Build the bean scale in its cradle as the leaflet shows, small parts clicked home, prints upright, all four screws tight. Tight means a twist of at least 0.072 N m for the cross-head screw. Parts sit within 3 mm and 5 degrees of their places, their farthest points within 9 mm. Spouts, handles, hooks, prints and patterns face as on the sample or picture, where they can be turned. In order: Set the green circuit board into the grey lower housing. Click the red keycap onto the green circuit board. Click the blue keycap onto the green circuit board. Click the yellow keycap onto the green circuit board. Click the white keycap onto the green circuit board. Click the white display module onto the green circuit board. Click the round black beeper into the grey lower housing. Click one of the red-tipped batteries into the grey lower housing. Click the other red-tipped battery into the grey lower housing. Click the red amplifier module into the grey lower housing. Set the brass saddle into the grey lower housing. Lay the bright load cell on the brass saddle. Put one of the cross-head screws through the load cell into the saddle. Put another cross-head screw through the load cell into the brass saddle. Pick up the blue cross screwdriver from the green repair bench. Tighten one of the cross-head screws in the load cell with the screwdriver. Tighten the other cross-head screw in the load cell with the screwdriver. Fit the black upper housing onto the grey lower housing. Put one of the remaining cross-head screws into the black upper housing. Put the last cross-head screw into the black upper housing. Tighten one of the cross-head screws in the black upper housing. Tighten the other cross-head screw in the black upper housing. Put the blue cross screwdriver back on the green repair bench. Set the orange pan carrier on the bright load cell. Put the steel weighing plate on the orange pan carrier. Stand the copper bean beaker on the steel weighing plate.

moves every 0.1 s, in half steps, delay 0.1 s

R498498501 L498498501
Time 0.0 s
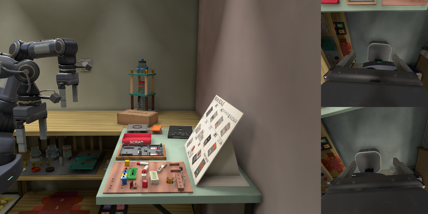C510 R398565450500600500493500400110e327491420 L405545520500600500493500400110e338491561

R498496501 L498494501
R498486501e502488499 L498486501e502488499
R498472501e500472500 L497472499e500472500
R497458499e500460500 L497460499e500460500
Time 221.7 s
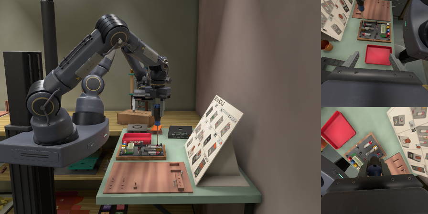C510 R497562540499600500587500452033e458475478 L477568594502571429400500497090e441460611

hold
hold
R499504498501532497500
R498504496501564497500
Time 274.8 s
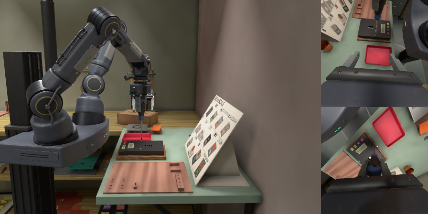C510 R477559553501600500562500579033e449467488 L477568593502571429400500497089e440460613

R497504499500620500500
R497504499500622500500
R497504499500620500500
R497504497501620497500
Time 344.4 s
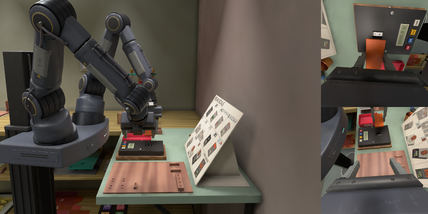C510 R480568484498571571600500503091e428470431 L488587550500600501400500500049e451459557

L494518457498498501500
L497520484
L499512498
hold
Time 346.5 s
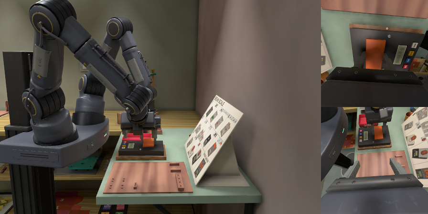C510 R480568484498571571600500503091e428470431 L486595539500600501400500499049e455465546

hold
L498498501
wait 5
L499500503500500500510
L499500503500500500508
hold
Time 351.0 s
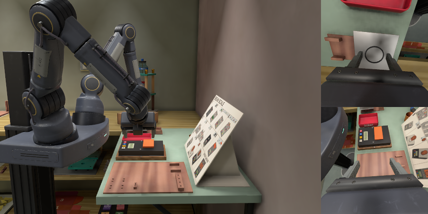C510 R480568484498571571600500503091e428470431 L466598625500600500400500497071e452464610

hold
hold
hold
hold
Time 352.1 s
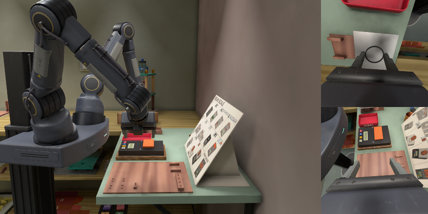C510 R480568484498571571600500503091e428470431 L466595625500600500400500498057e449462608

L517448423
L523470392e486476438
L530480374
L532484368
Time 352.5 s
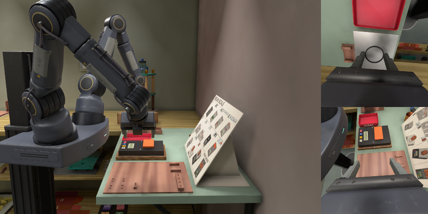C510 R480568484498571571600500503091e428470431 L469585611500600500400500498057e441455598

L531488366499500498500
L530494367
L530498367
L531504366e523510407
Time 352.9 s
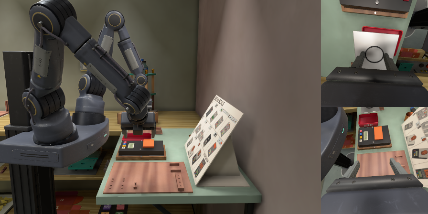C510 R480568484498571571600500503091e428470431 L476583584500600501400500497057e443453582

L533508366e523516403
L530512369e521522408
L528514373e519526413
L527516386e517528423
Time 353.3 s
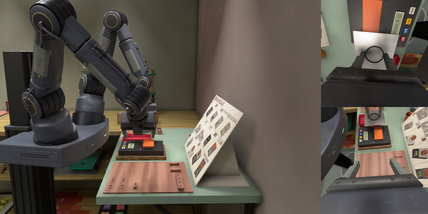C510 R480568484498571571600500503091e428470431 L482585557500600501400500497057e447456563

L519516418
L512514451
L505508481
hold
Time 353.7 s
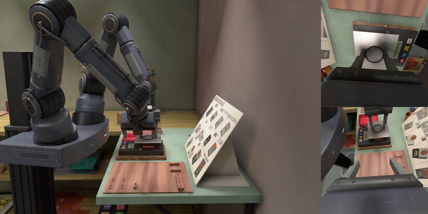C510 R480568484498571571600500503091e428470431 L486588540500600501400500497057e450461550

hold
L498498501
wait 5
L498500501
L498504501500502500500
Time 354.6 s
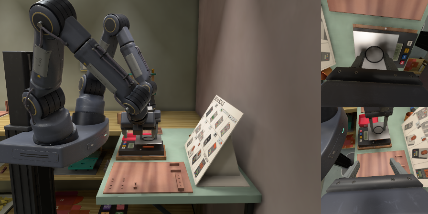C510 R480568484498571571600500503091e428470431 L486589539500600500400500497057e450461550

L499508503
L499510503
L498510501
L498510501
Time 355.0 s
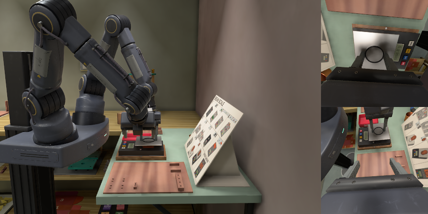C510 R480568484498571571600500503091e428470431 L487591539500600500400500498057e452462549

L498508501
L498504501
L499498503
hold
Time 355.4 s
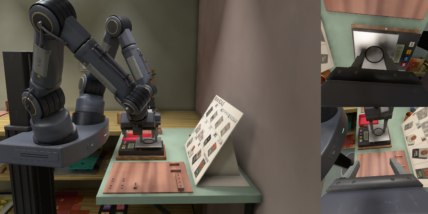C510 R480568484498571571600500503091e428470431 L486592539500600500400500498057e453463549

hold
hold
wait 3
L496496502
hold
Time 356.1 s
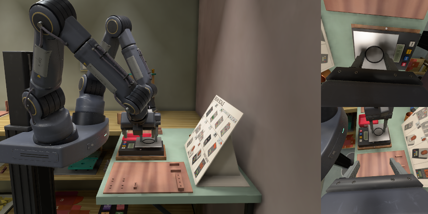C510 R480568484498571571600500503091e428470431 L487592539500600500400500498057e453463549

L496502502
L498506501
hold
L498498501
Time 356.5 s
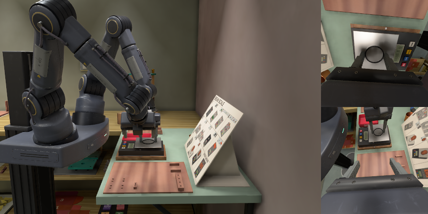C510 R480568484498571571600500503091e428470431 L486592539500600500400500498057e453463549

hold
hold
L499498503
hold
hold
L498498501500500500510
L498500501500500500508
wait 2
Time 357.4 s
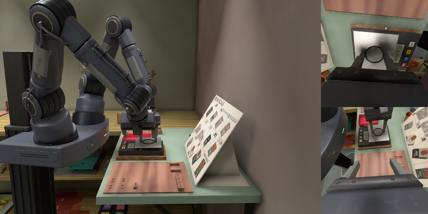C510 R480568484498571571600500503091e428470431 L486592539500600500400500498057e453463549

hold
L500490504
L499476507498500501500
L503468532494500501500
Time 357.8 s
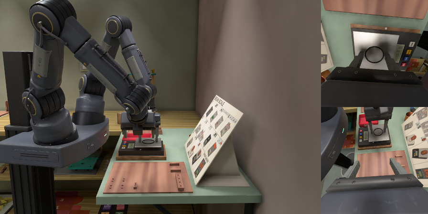C510 R480568484498571571600500503091e428470431 L486592539500600500400500498065e453463549

L510470568489500500504
L521476598487500499500
L531480611484500498500
L550484605482500499500
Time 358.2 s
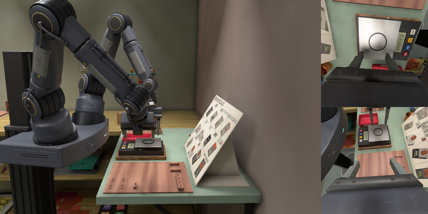C510 R480568484498571571600500503091e428470431 L489586550500600494400500498066e453458565

L572488595482498499500e531516591
L594496575482498499500e544530562
L605502557485500500500e556542543
L616506541487500499500e566552532
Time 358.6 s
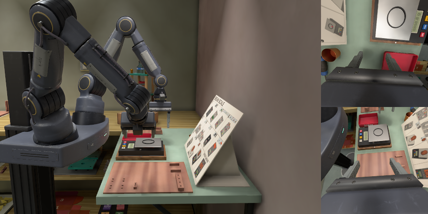C510 R480568484498571571600500503091e428470431 L503584569501598481400500498069e459461584

L619508527487500499500e568558521
L621512517487498499500e571566513
L621514513488498498500e571574508
L605516507490500498500e561572506
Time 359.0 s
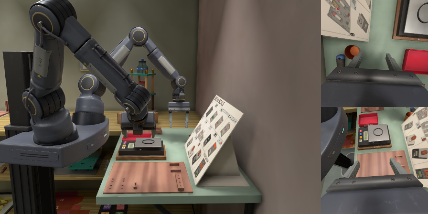C510 R480568484498571571600500503091e428470431 L527586576500596472400499498069e473473589

L582524504492500497500e553568506
L549530503495500498500
L520528502
L502518499
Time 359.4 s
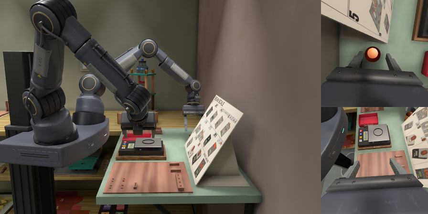C510 R480568484498571571600500503091e428469431 L545591577500594466400500498069e484486590

hold
hold
hold
hold
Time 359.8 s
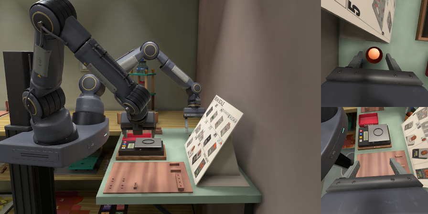C510 R480568484498571571600500503091e428469431 L545593577501594466400500498069e485488591

L500508500
L500516500
L498526501
L497528499
L497526499
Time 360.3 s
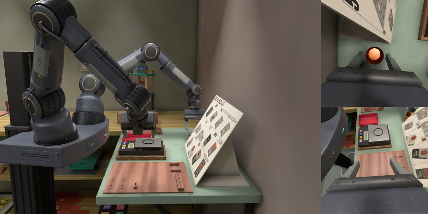C510 R480568484498571571600500503091e428469431 L546596577501594466400500498069e486490591

L498516501
L498508501
hold
hold
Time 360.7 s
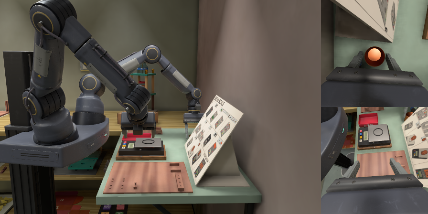C510 R480568484498571571600500503091e428469431 L546600577501594466400500498069e487492591

L498498501500500500481
hold
hold
hold
hold
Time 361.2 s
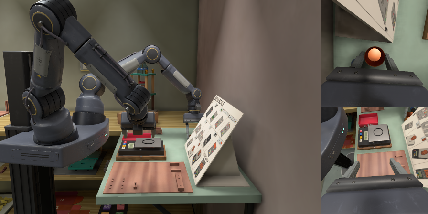C510 R480568484498571571600500503091e428469431 L546601577501594466400500498057e487492591

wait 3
L497482499500500500490
L497464499
L498440501
L496424500
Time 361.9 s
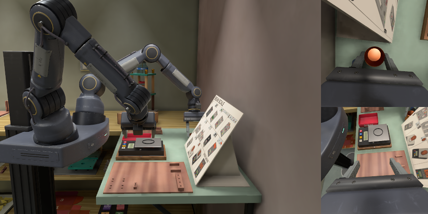C510 R480568484498571571600500503091e428469431 L546597577501594466400500498057e486490591

L478422494
L454434489e455440491
L418454481e443432494
L390470473e432428499
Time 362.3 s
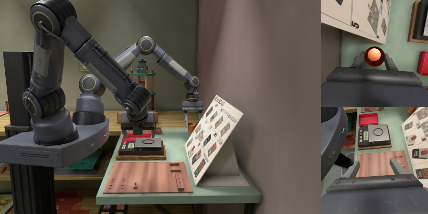C510 R480568484498571571600500503091e428470431 L541583576501594466400500497057e479480591

L376482466e429432502
L375486458
L380492445
L387498436
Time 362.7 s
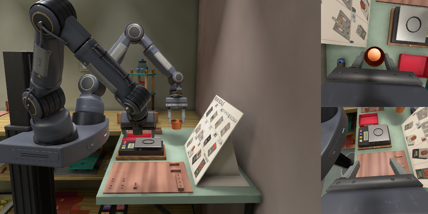C510 R480568484498571571600500503091e428470431 L518579569502594466400501497057e464465591

L399504422
L411510410
L424516406
L434518409
